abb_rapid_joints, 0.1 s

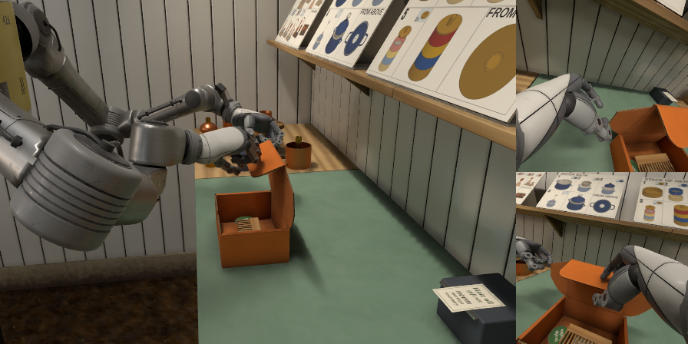R joints 55 45 -90 120 -25 -61 126, 583 16 993, 41 53 -74, 86 4 51, 19, tips 15 27 134, 16 78 135, 7 47 79, -11 44 71. L joints 14 37 -13 112 50 -52 57, 654 231 958, 14 -78 -61, -98 -18 0, 12, tips 16 -31 122, 18 -71 124, 7 -47 80, -11 -43 71. Torso joints 780. Base. Camera 532 -886 1304, 8 94 -35, 100 -9 -1
T_ROB_R: MoveAbsJ [55.2,45.3,-89.8,120.0,-24.9,-61.0,126.4], vmax, fine, tool0;
T_ROB_R: g_MoveTo 19.1;
T_ROB_R: Set_thumb [14.8,27.3,134.0];
T_ROB_R: Set_index [15.6,78.5,135.0];
T_ROB_R: Set_middle [6.5,46.8,79.3];
T_ROB_R: Set_ring [-10.9,43.5,71.1];
T_ROB_L: MoveAbsJ [14.0,36.9,-12.6,112.0,50.3,-51.6,57.0], vmax, fine, tool0;
T_ROB_L: g_MoveTo 11.5;
T_ROB_L: Set_thumb [16.5,-31.2,122.4];
T_ROB_L: Set_index [18.3,-70.8,123.8];
T_ROB_L: Set_middle [6.9,-47.0,79.9];
T_ROB_L: Set_ring [-10.8,-43.3,71.2];
Set_torso [780.2];
Set_base [0.0,0.0,0.0];

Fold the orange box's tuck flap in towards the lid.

T_ROB_R: MoveAbsJ [57.5,47.1,-90.4,124.7,-22.2,-63.9,125.6], vmax, fine, tool0;
T_ROB_R: g_MoveTo 17.2;
T_ROB_R: Set_thumb [14.6,27.5,134.0];
T_ROB_R: Set_index [15.6,74.5,135.0];
T_ROB_R: Set_middle [6.2,47.1,79.8];
T_ROB_R: Set_ring [-11.0,43.4,70.5];
T_ROB_L: MoveAbsJ [13.9,36.9,-12.6,112.0,50.3,-51.6,57.0], vmax, fine, tool0;
T_ROB_L: g_MoveTo 11.7;
T_ROB_L: Set_thumb [16.7,-30.9,122.5];
T_ROB_L: Set_index [18.5,-70.6,124.3];
T_ROB_L: Set_middle [6.9,-46.2,79.3];
T_ROB_L: Set_ring [-10.8,-43.3,71.4];
Set_base [-0.2,-0.1,0.0];
